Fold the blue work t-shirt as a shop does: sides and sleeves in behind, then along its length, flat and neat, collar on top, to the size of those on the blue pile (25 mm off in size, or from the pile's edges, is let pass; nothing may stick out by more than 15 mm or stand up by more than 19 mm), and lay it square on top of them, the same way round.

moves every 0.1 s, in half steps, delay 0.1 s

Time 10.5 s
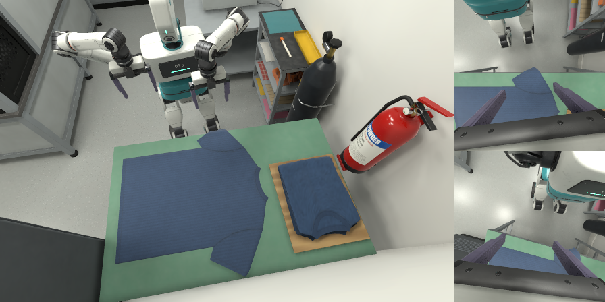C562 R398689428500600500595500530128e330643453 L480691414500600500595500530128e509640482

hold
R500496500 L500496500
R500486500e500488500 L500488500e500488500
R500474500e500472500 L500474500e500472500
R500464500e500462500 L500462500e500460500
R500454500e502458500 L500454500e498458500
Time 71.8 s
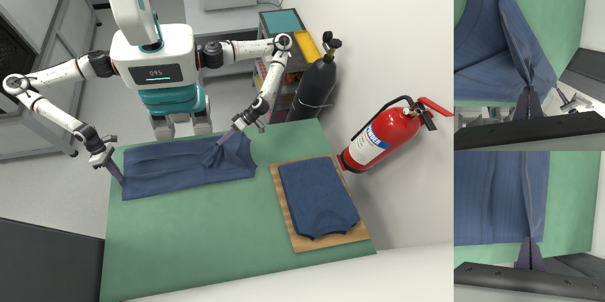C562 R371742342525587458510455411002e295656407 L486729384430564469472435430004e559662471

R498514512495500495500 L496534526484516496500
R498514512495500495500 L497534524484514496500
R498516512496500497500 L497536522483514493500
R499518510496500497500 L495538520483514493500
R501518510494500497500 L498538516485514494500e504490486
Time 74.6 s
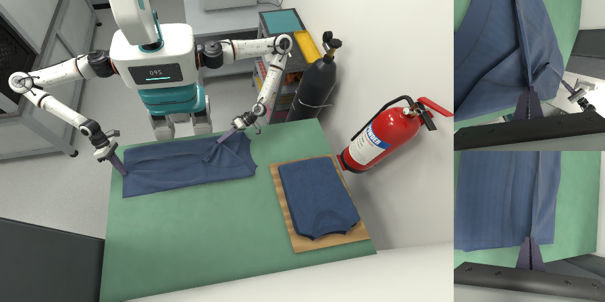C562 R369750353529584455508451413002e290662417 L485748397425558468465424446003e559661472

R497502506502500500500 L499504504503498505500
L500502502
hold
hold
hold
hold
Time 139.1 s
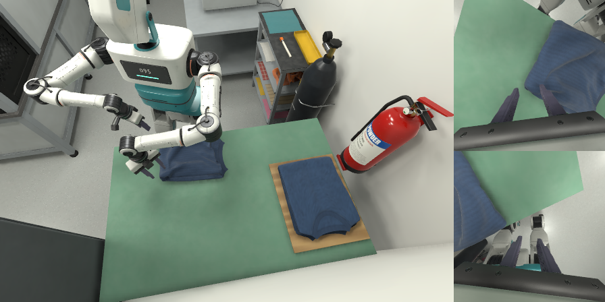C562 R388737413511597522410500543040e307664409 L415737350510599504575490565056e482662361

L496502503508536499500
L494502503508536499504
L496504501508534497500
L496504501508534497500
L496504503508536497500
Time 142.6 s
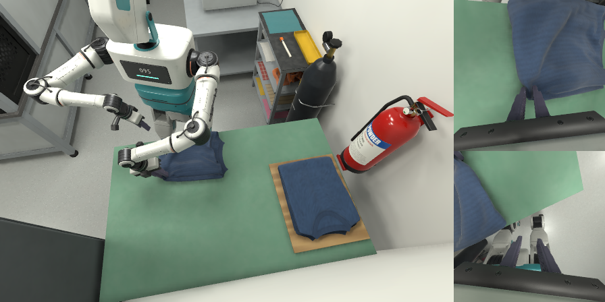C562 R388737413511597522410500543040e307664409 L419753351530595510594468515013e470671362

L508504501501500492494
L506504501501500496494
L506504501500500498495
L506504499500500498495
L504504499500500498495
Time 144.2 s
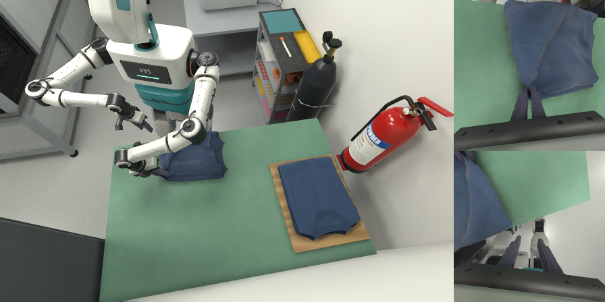C562 R392737410511598516406505533048e309664407 L420751351536593511592463515009e466670363

R521502482487482496500 L501496492
R521502480487482496500 L501498486
R519502480485482497505 L503498481
R519502480485482497500 L504498479
R519502480487482496500 L504500477
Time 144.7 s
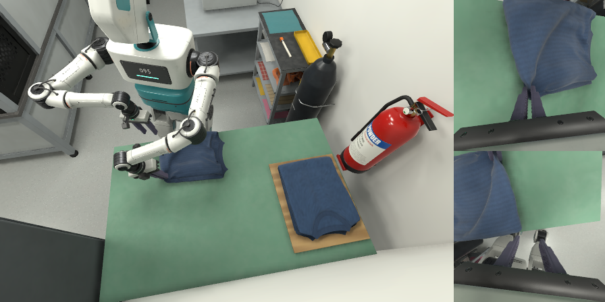C562 R397738405512599505402511515053e314664403 L421750348536593511592463515009e466669363

R521502480487482496500 L502500477
R521502482486482499505 L503500481
R521502482486482499500 L501500486
R521502482487482496500 L502500489
R519502480487482496500
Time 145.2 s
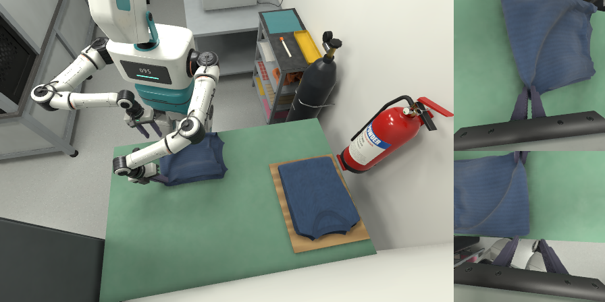C562 R403738400514599494401514496058e318664400 L421750343536593511592463515009e465669363

R517502483487482496500
R512500490491488497500 L500500498
R506500497498496498503
hold
hold
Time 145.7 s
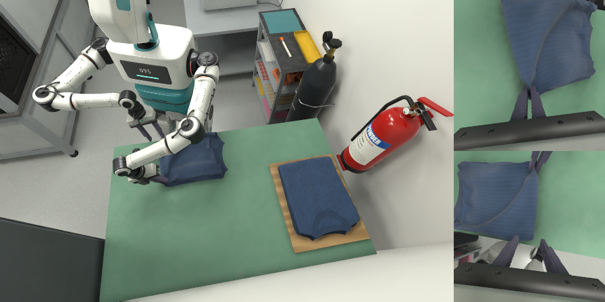C562 R406738397518598489403516484058e320664399 L422750343536593511592463515009e465669363

hold
hold
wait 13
R502522489498500502500
R505540481e513514494
R505544481500500502500
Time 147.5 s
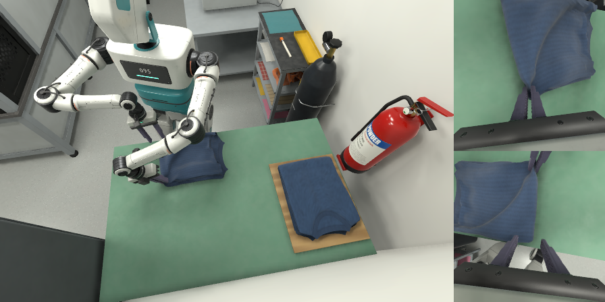C562 R406742395517598488402515484061e320665399 L422750343536593511592463515009e465669363

R503538485498500502500
R503532493
R502526498
R500522500500500500500
R500520502
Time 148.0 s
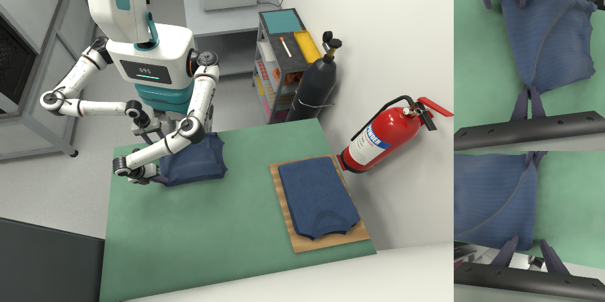C562 R407751393515598488402513484061e323670398 L422750343536593511592463515009e465669363

R500516500
R500512500500500500493
R502508500
R506504501502500498487
R508502501501500496500
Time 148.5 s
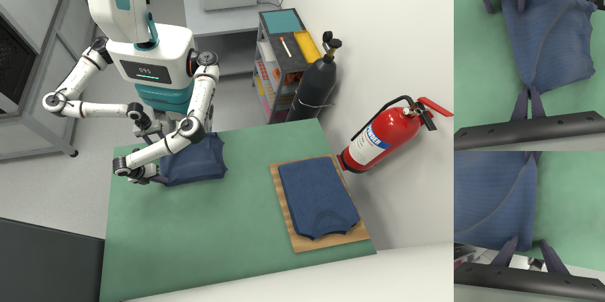C562 R407754393515598488402513484061e323672398 L421750343536593511592463515009e465669363

R510502500501500494480
R508502501
R506500501499500496493
R508500501501500494500
R506502501501500492494
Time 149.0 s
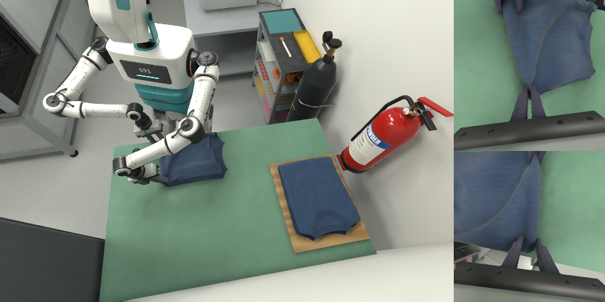C562 R410754393520597489403518484034e323673399 L422750343536593511592463515009e465669363

R506500501501500492500
R506500501503500491493
R508502501502500489500
R506502501502500489494
R508500501501500486500
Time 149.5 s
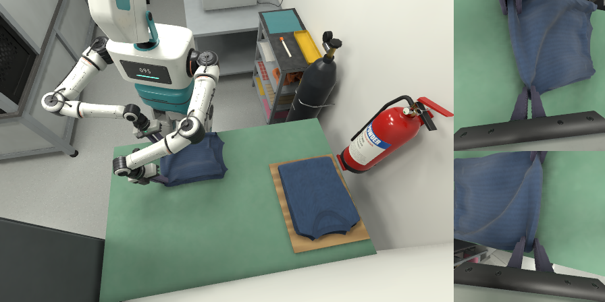C562 R411754393528595490405527485018e319675401 L421750343536593511592463515009e465669363

R508500501503500483491
R509500503501500486491
R509502505503500491494
R507502505501500496495
hold
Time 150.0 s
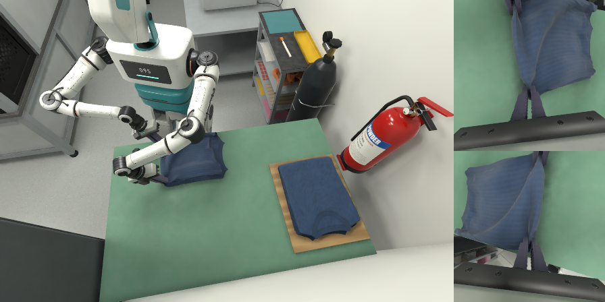C562 R413753393539592492408537485008e314677406 L422750343536593511592463515009e465669363

hold
hold
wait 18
R503486504e505486493 L502494498
R505466503e504472489 L506486497
R506460501 L507476495
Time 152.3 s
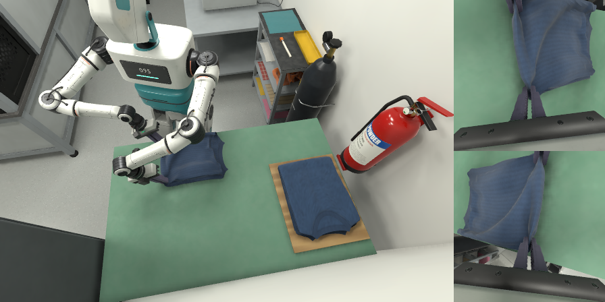C562 R414751394539592492408538486008e313677406 L422749342536593511592463515009e465669363

R504464501 L505470495
R504466499 L506466497
R506464497 L506466497
R506464499 L505464495
R504462497 L505462495
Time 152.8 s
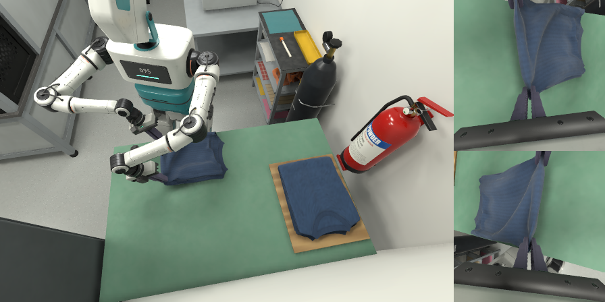C562 R415740394539592492408538485008e314671404 L423741341536593511592463515009e467665362

R504460497500498502500 L505460493
R504458497 L505458495500500502500
R503458495501498504500 L505456495499498504500
R503456493499498504500 L505454495499498504500e512452500
R503452493499498506500 L507452495499498506500e514450500
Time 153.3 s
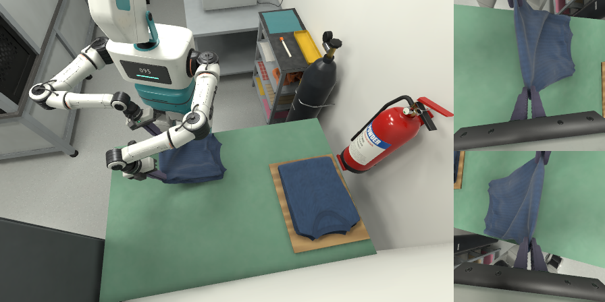C562 R416729393537593492408535484008e316664402 L425729340534594511592465516009e471659361

R501450494499498508500 L507450493499496506500e523464502
R503450491499496508500 L509450492499496508500e527476501
R502450489499496508500 L509450492499496508500e527472503
R501450492498496511500 L507450493498496511500e529474503
R499452492498496511500 L506450491498496511500e525474504
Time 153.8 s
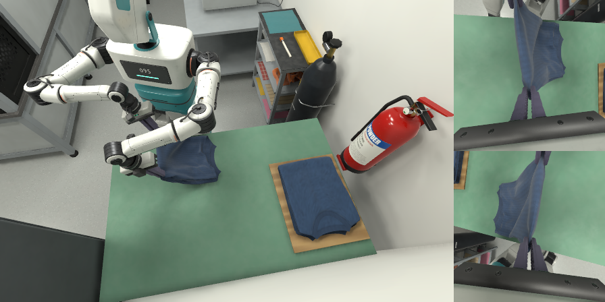C562 R416715390530595492406528481008e320654399 L427715338526596511594472519009e477648362

R498452490498496511500 L506452491497496509500e521470506
R498456490498496511500 L506458491497496509500e522466508
R499474494 L503474495e511476506
R500492498
hold
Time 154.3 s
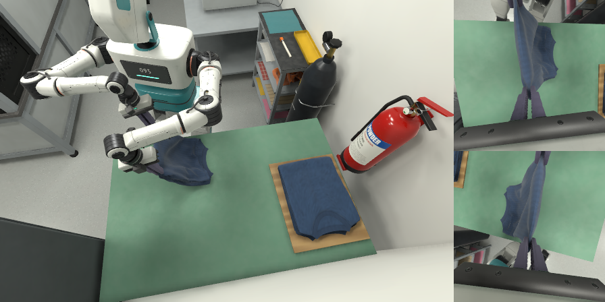C562 R416705388523597491405520478008e326645397 L428705336519598510595479522009e483641363

hold
hold
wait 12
R500496500 L500496498
R497480494499498504500 L501480494499498504500
R494464489497494509500 L503462491497496509500
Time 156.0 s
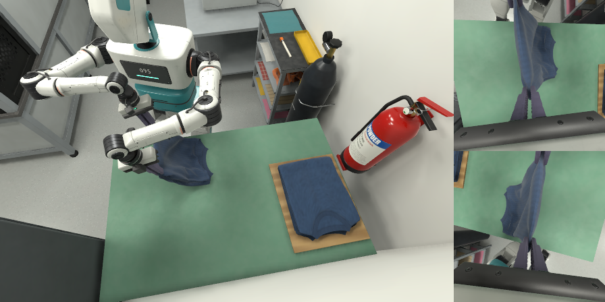C562 R416705388523597491405521478008e326645397 L428705336519598510595479522009e482641363

R492454487498494511500 L502454489498494511500
R489454484498494511500 L500454486498494511500
R487454482498494511500 L497454484496492511500
R484454480498492513500 L495454485496492513500
R482454481496492513500 L495456485496492513500
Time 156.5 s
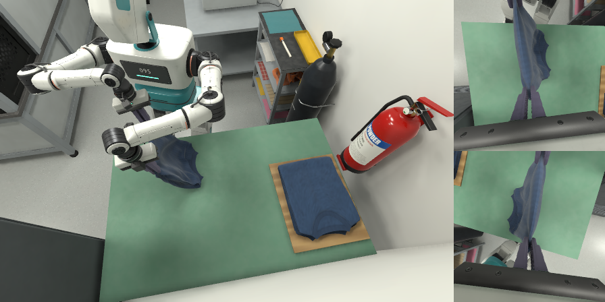C562 R414694384515598490405512473007e329637398 L428694333510599508595488528009e486637365

R480458479496492513500 L497456482496492511500
R480460479496492513500 L495458483496492511500
R480462479494492513500 L495462485496490513500
R480464479494490513500 L497464484494490513500
R482466479494490513500 L497466484494490513500
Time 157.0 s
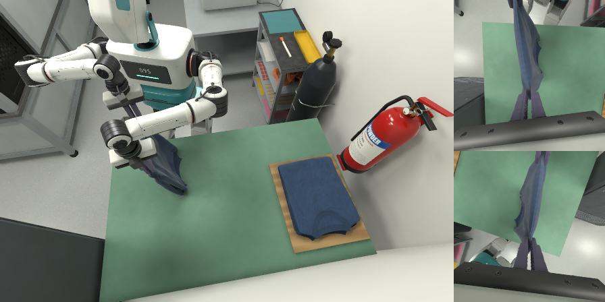C562 R408682379504599487406499465007e333630399 L427682328498600505594500535009e489633366

R480468477494490513500e512470510 L498468486495490515500
R478470478493488516500e509462517 L500470486493488516500
R480470477493486516500e510458521 L502472487493486516500
R478472478493486516500e509466517 L502472489493486516500
R475474476491486516500e507468519 L500472488491484516500
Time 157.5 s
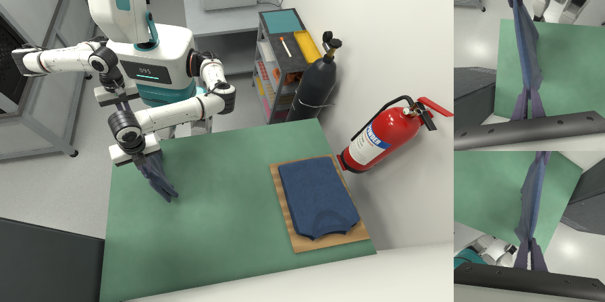C562 R403674372493598481412485455007e336621403 L427674325484599498588515545009e495632368

R475474474489484516500e508466521 L500474488491484516500
R477474474489484516500e505470519 L502476489491484516500
R477476474489484516500e506470521 L503476491489484516500
R475480474489484516500e502470524 L501478492489482516500
R475480474489484516500e500478520 L501480494489482516500
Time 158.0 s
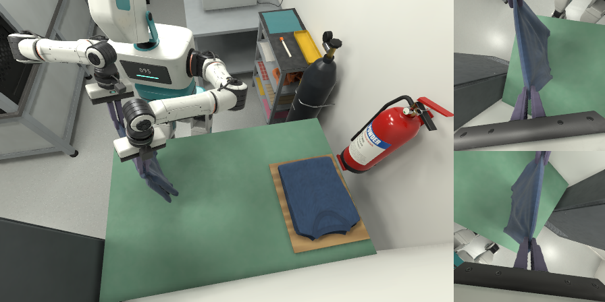C562 R396667365482594470423468445007e337613408 L427667322471595486577532555008e504631371

R477482476489484516500 L501484494489484516500
R480486477486484515500 L501486496486484515500
R480488477486484515500 L501488496486486515500e536500518
R480488479486484513500 L502488498488486514500
R482490479488486512500 L502490500488486512500
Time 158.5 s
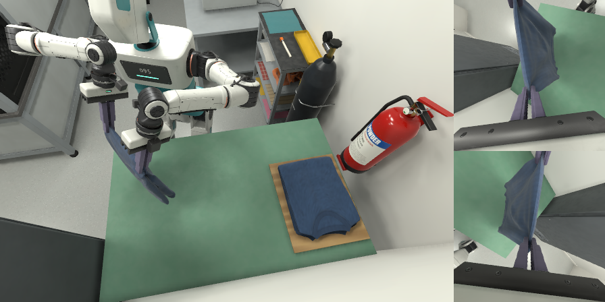C562 R390663359475586456437451439007e336609411 L428663320461587469563549560008e514632375

R484490478488486512500 L502490498486484513500
R484490478486486513500 L500490498486484513500
R482492481486486511500 L500492500488486512500
R482492481486486511500 L500492502486486511500
R484492478486484511500 L500492502486486511500
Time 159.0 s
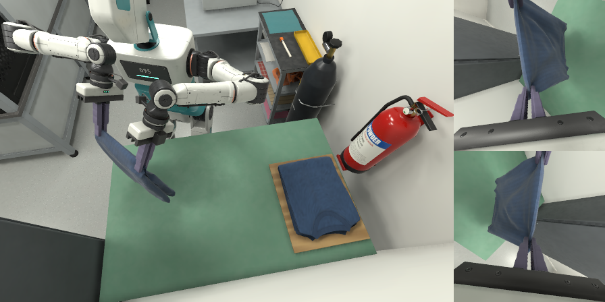C562 R386660353472578444451438439007e332609414 L428660320457578455549562561008e521634380

R486492480486484511500 L502492502486486511500
R486494480485486509500 L500494502485486509500
R486496480483486509500 L500494502485486509500
R487496482483486509500 L501496504485486509500
R487496484485486509500e474514505 L501498504485484509500
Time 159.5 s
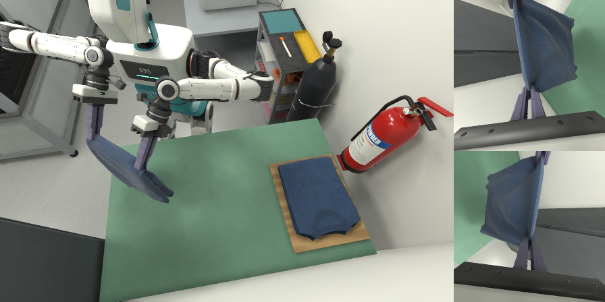C562 R382658347475565429467425443007e326610416 L428658320458566438533575557008e526635382

R489498484485488509500e476518500 L501500504485486507500
R492500489491492506500 L500500502491492504500
hold
hold
hold
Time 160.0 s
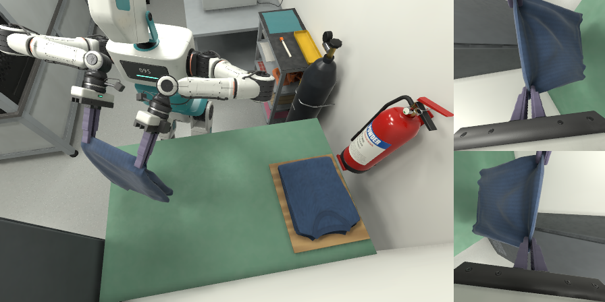C562 R379658344478557420476418448007e322613417 L428658321461557428524582552008e527635383

hold
hold
hold
hold
E500499
E504485
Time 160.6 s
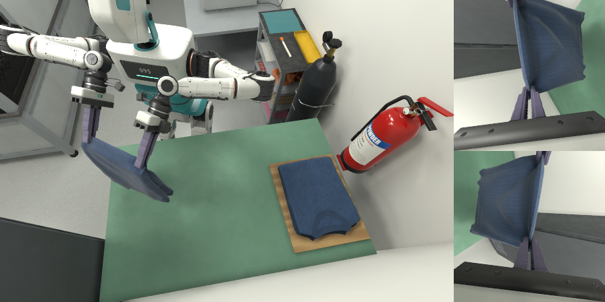C562 R379658344478557421476418448007e322613417 L428658321461558428525582552008e527635383

E509460
E514438
E515434
E511452
hold
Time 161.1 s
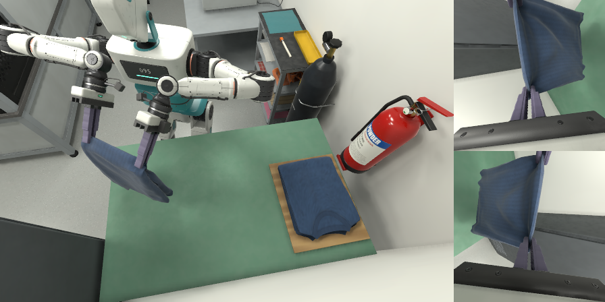C562 R379658344478557421476418448007e322613417 L428658321461558428525582552008e527635383

hold
hold
hold
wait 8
B494500500
B483500500
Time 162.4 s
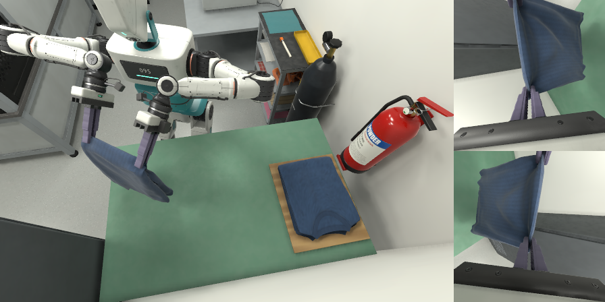C562 R379658344478557421476418448007e322613417 L428658321461558428525582552008e527635383

B471500500
L501494508 B459500500
B450500500
B443500500
B438500500
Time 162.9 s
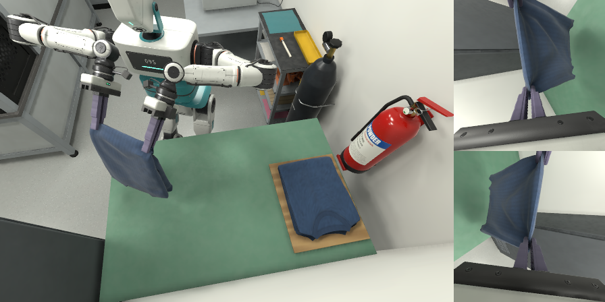C562 R383658360478557421476418448007e325613434 L432658338461558428525582552008e530635400

B436500500
B438500500
B442500500
R500500498 B448500500
B456500500
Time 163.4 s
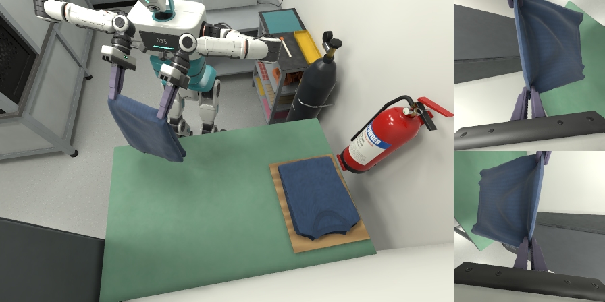C562 R391658394478557421476418448007e333613467 L439658371461558428525582552008e538635433

B467500500
B479500500
B491500500
B499500503
B501500510
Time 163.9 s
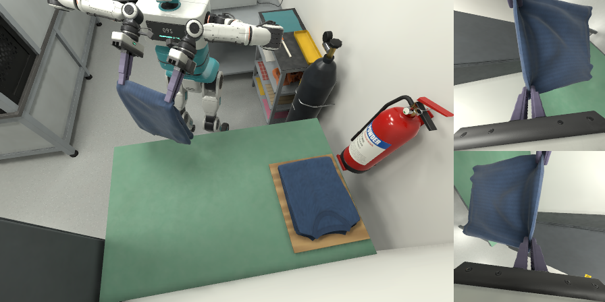C562 R394658410478557420476418448007e336613482 L443658387461557428525582552008e541635448

B500500519
B500500528
R502498502 L504498502 B500500536
B499500543
R502500500 B499500550
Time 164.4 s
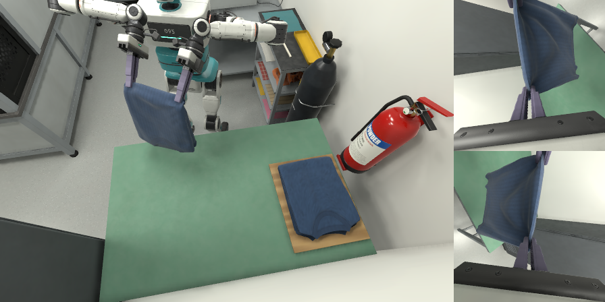C562 R404658406485557419481418446007e341613474 L454658387467558425520582554008e548635457

B500500556
R502500500 L502500500 B500500562
B500500567
B500500572
B500500575
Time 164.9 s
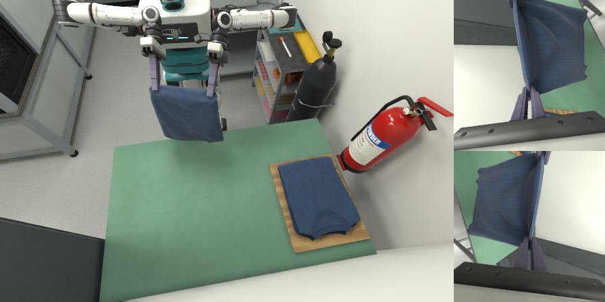C562 R432658402503557418493418443007e356613454 L485658395484558420508582557008e561636483

B500500578
B500500581
L502500501499498502500 B500500582
B500500582
B500500581
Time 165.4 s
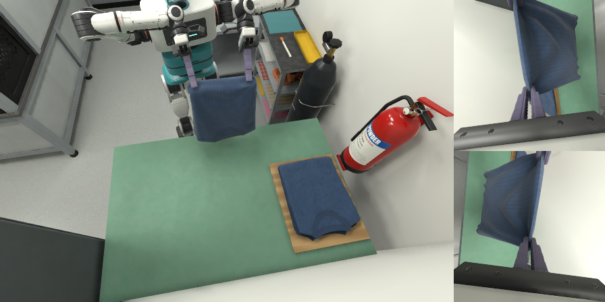C562 R470658406527557422510418444007e382613433 L523658415509557419490582557008e569636523

B500500580
B500500578
B500500575
B500500571
L499498499 B500500567
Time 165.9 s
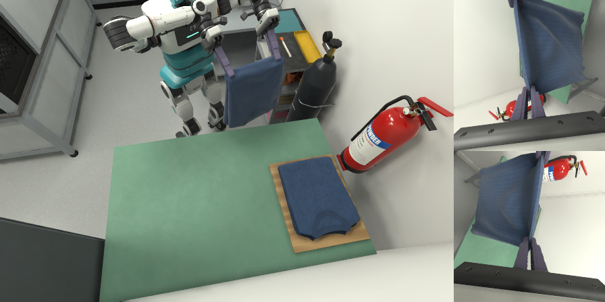C562 R506658422549557434526418449007e413613421 L553658447533557425473582551008e565636563

B500500561
B500500555
B500500549
B500500542
B500500534
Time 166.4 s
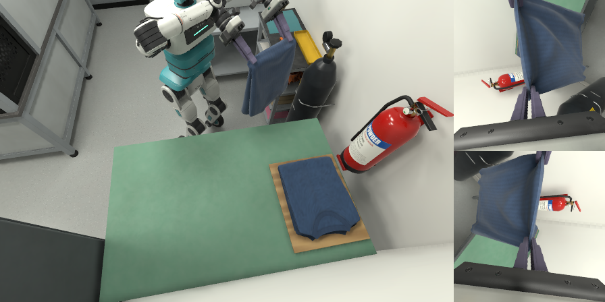C562 R528658440563557447537418456007e438613419 L569658475549557434463582543008e554636590

L499500498 B500500526
B500500519
R499500498 L499500498 B500500510
R496500497 L499500498500500500500
hold
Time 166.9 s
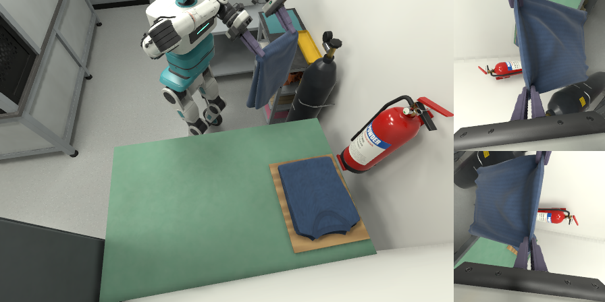C562 R536658449567557453541418460007e448613419 L573658487555557439459582540008e548636600

hold
L500500500500500500500
hold
hold
hold
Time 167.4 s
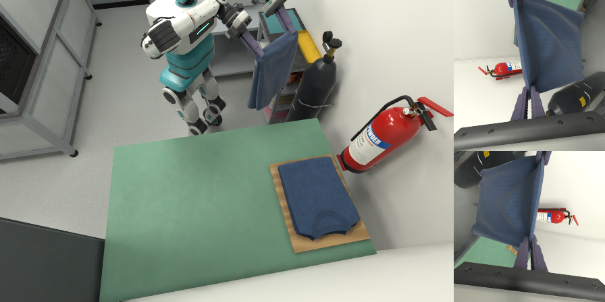C562 R535658448567557453541418460007e447613419 L573658486554557439459582540008e549636600

hold
hold
hold
hold
hold
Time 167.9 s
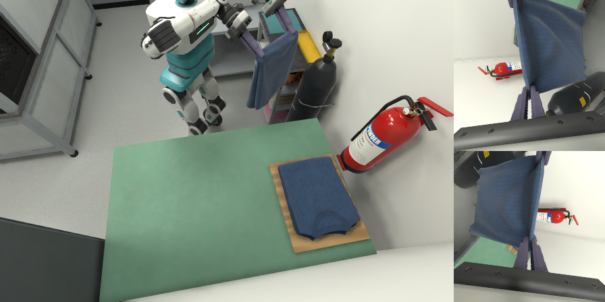C562 R535658448567557453541418460007e447613419 L573658486554557439459582540008e549636600

hold
hold
hold
hold
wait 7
B507500500
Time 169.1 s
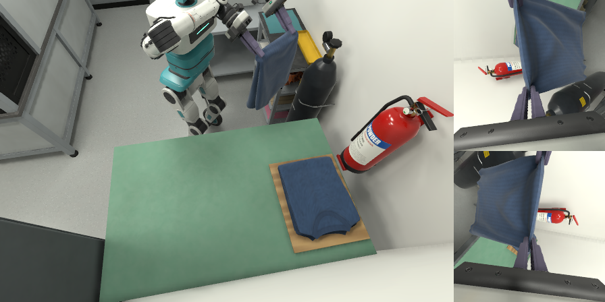C562 R535658448567557453541418460007e447613419 L573658486554557439459582540008e548636600

B521500500
B536500500
B548500500
B555500500
B557500500
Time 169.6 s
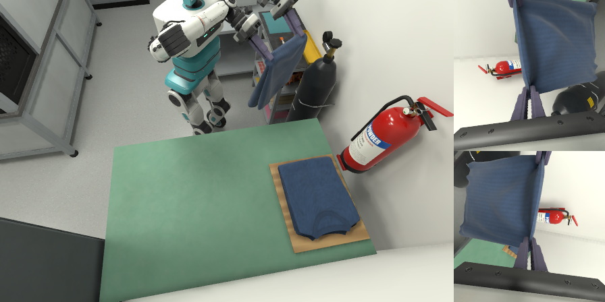C562 R547658441567557453541418460007e459613411 L585658479554557439459582540008e560636593

B553500500
B546500500
B534500500
B519500500
B506500498
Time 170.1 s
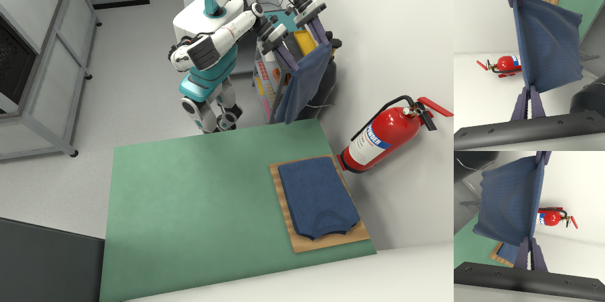C562 R570658426567557453541418460007e481613397 L608658464554558439459582541008e583636578

B505500489
B511500477
B520499464
R503504494 L503504494 B528499452
B534498442
